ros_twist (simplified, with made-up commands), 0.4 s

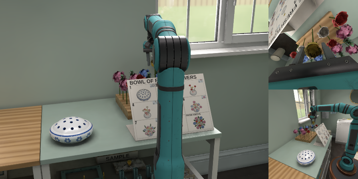R 658 11 1074, 18 -6 -98, 22 97 -2, 56. Base. Camera -901 122 1423, 95 0 -30, 0 -100 -1

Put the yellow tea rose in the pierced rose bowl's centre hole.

twist: {linear: {x: -0.131, y: 0.189, z: 0.040}, angular: {x: -0.02, y: 0.05, z: 0.09}}
gripper: {position: 0.053}
cmd_vel: {linear: {x: 0.000, y: 0.000}, angular: {z: 0.000}}
